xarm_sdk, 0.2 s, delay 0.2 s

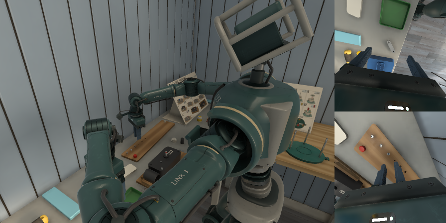R 559 -31 927, 0 0 -100, 92 -40 0, 22. L 327 366 1028, 0 0 -100, -100 -1 0, 99. Base. Camera -48 632 1494, 48 -76 -43, -84 -54 1
right.set_servo_cartesian([558.7, -30.9, 927.0, -179.8, -0.1, 66.3])
right.set_gripper_position(168)
left.set_servo_cartesian([327.4, 365.9, 1028.1, 179.8, -0.2, -89.7])
left.set_gripper_position(762)
base.move(0.0, 0.0, 0.0)

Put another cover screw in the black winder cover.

right.set_servo_cartesian([561.1, -22.5, 914.8, -179.7, -0.1, 66.2])
